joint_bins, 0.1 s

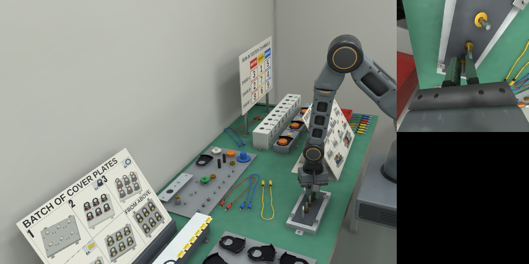R joints -12 37 137 -2 7 73, 345 58 55, 0 0 -100, 86 51 0, 14. Torso joints 580. Base. Camera 65 1154 878, 51 -74 -44, -85 -52 -11

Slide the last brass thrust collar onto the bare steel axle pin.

128 130 128 127 126 129 20 128 128 128 128
